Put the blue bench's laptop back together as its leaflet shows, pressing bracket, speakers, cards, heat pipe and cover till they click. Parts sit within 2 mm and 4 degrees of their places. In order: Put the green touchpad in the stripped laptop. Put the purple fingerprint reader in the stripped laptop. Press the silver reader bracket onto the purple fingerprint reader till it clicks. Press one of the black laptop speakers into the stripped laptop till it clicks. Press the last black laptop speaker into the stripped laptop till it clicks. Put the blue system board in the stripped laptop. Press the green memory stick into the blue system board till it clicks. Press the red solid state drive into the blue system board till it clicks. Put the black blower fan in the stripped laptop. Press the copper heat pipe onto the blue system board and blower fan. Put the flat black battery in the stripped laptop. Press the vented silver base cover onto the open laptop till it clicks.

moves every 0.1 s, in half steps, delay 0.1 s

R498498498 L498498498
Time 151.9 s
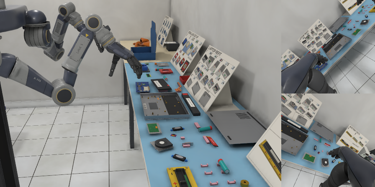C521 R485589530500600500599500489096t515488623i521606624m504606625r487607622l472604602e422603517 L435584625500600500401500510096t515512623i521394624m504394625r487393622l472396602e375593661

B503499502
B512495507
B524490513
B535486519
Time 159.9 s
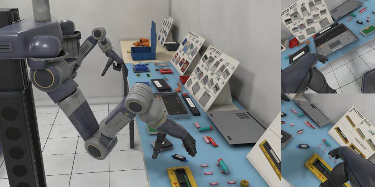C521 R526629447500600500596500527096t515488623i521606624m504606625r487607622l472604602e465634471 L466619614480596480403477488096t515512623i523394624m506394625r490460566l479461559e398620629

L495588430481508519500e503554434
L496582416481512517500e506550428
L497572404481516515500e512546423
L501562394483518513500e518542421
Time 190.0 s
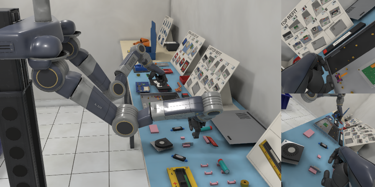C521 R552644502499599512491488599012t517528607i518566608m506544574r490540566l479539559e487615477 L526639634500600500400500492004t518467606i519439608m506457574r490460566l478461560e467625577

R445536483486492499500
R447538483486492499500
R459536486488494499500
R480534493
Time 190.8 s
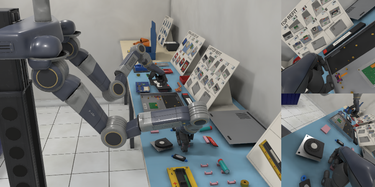C521 R542657498500600500484500599012t517528607i518566608m506544574r490540566l479539559e477626476 L526639634500600500400500492004t518467606i519439608m506457574r490460566l478461560e467625577

R524498503
R526498503
R526498503
R524498503
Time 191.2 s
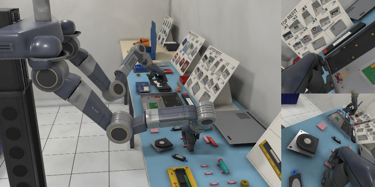C521 R549657499499600500484500599012t517528607i518566608m506544574r490540566l479539559e483619476 L526639634500600500400500492004t518467606i519439608m506457574r490460566l478461560e467625577

R524498503
R520496501
R516492497
R510476500
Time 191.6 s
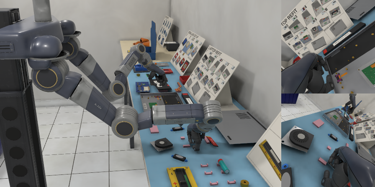C521 R554657500500600500484500599012t517528607i518566608m506544574r490540566l479539559e486615476 L526639634500600500400500492004t518467606i519439608m506457574r490460566l478461560e467625577

R508462506504502500500
R523464511512506501500
R541474512518508501500
R541482510516506501500
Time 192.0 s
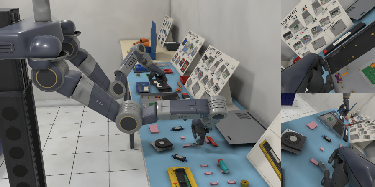C521 R559650501499600506487494599012t517528607i518566608m506544574r490540566l479539559e490610475 L526639634500600500400500492004t518467606i519439608m506457574r490460566l478461560e467625577

R530486509512506501500
R514492503506504500500
R502496500
hold
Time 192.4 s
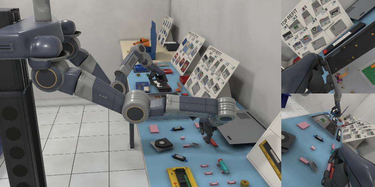C521 R565648503498599514491486599012t517528607i518566608m506544574r490540566l479539559e496599473 L526639634500600500400500492004t518467606i519439608m506457574r490460566l478461560e467625577

hold
hold
hold
R494498500
hold
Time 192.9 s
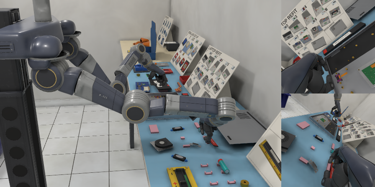C521 R565648503499599513491486599012t517528607i518566608m506544574r490540566l479539559e496600473 L526639634500600500400500492004t518467606i519439608m506457574r490460566l478461560e467625577

hold
R496498500
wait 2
R492498498500504502500
R488498499502508504500
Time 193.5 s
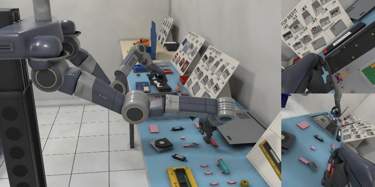C521 R564648503498599513491486599012t517528607i518566608m506544574r490540566l479539559e496600473 L526639634500600500400500492004t518467606i519439608m506457574r490460566l478461560e467625577

R484500497502514508500
R482500495500518510500
R480500495500520510500
R480500497501520512500
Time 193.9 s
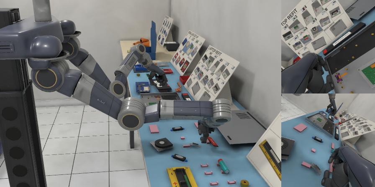C521 R561648503494599515503485599012t517528607i518566608m506544574r490540566l479539559e492607474 L526639634500600500400500492004t518467606i519439608m506457574r490460566l478461560e467625577

R480500497501520512500
R482502495501520512500
R486514497500514508500
R488522499500508504500
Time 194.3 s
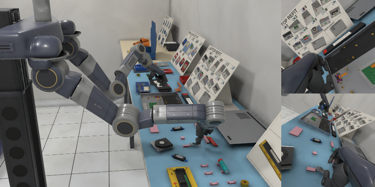C521 R557649502488598517520486597012t517528607i518566608m506544574r490540566l479539559e488614475 L526639634500600500400500492004t518467606i519439608m506457574r490460566l478461560e467625577

R492524500500504502500
R494520500
R494518500
R496516500
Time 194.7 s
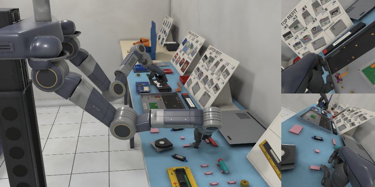C521 R556655502487598517522486596012t517528607i518566608m506544574r490540566l479539559e485617476 L526639634500600500400500492004t518467606i519439608m506457574r490460566l478461560e467625577

hold
R496502498
Rt500504500i500495500
Rt500505500
